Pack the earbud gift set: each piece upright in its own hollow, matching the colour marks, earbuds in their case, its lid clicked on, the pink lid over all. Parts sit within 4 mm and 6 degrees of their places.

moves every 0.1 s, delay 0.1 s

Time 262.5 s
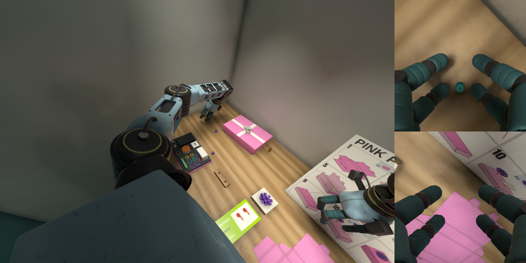C546 R602613269500600500595500468036t519474631i519526631m481526631r481474631e604563192 L513634407458590512526500597024t519520631i519480631m481480631r481520631e484567346 E560546

hold
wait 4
L499498498
hold
hold
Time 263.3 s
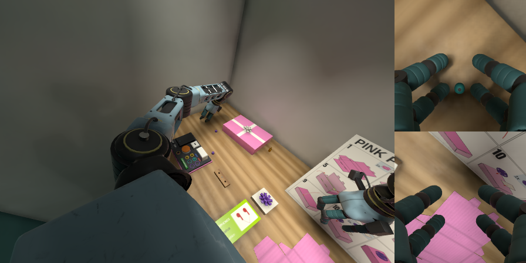C546 R602613269500600500595500468036t519474631i519526631m481526631r481474631e604563192 L513635407458590512526500596024t519520631i519480631m481480631r481520631e485568346 E560546

hold
L499499498t500496500i500506500m500505500r500496500
L499500498
Lt500496500r500496500
Lt500496500i500506500m500505500r500496500
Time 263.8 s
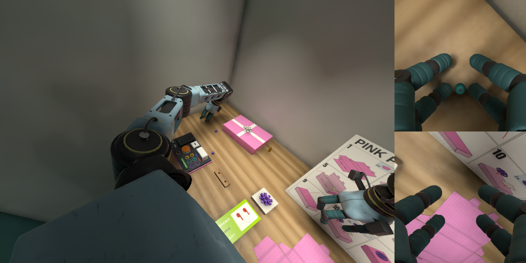C546 R602613269500600500595500468036t519474631i519526631m481526631r481474631e604563192 L513635407458590512526500597017t519517631i519484631m481483631r481517631e485567346 E560546

Lt500496500i500506500m500505500r500496500
Lt500496500i500506500m500505500r500496500
Lt500496500i500506500m500505500r500496500
Lt500496500i500506500m500505500r500496500
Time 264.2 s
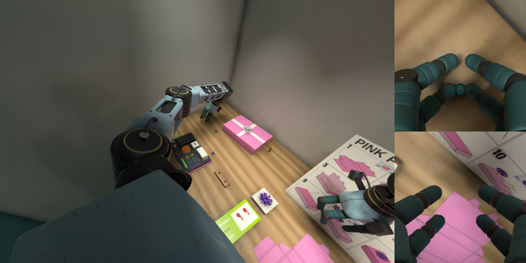C546 R602613269500600500595500468036t519474631i519526631m481526631r481474631e604563192 L513636407458590512526500597005t519512631i519491631m481488631r481513631e485568346 E560546

Lt500496500m500499500r500501500
L499498499t500496501m500499500r500501500
L499491498t500495500
L498482496500499500500t500498499i500505498m500506498r500495499
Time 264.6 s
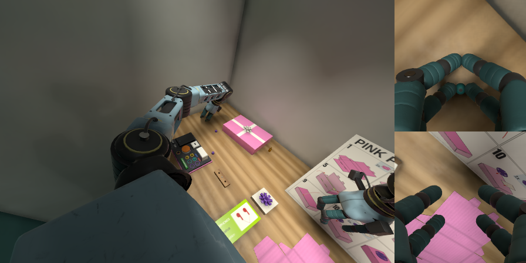C546 R602613269500600500595500468036t519474631i519526631m481526631r481474631e604563192 L513635407458590512526500596000t519508632i519494632m481488632r481513631e485568346 E560546

L496468487500498500500t500497498i500507497m500509498r500492498
L492458475500497500500t500497498i500509497m500509498r500492498
L487457457500496500500i500508497
L481463442499494500500m500507497
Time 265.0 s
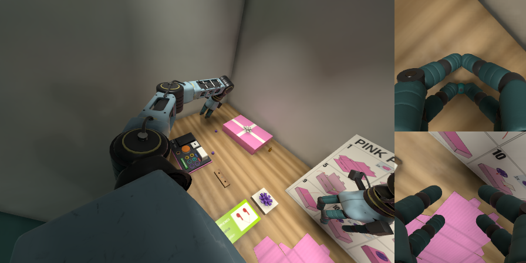C546 R602613269500600500595500468036t519474631i519526631m481526631r481474631e604562192 L511625402458590511524499597000t519508631i519495632m481490632r481512632e478564347 E560546

L478473431499493500500
L476482426498492500500
L476490424498492501500i500506497
L476495423498491501500t500497498
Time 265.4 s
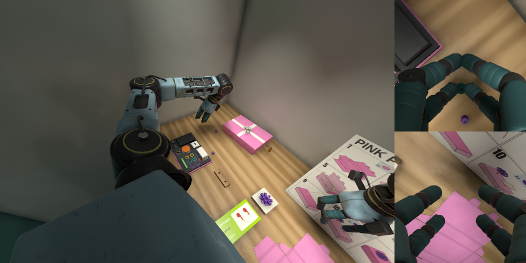C546 R602613269500600500595500468036t519474631i519526631m481526631r481474631e604563192 L506616383458590510518498598000t519508631i519496632m481491632r481512632e459559345 E560546

L476500422498491501500
L476503422498491501500
L476508423498492501500
L476513425498493500500t500497499i500505497
